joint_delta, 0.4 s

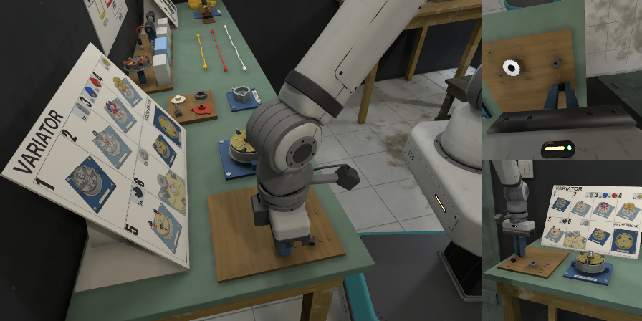R joints -30 29 105 0 46 20, 510 255 21, -1 0 -100, -17 99 0, 13. Torso joints 435. Camera 531 534 451, 9 -75 -66, -100 -4 -9

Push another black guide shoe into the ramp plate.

R516478495500527554487
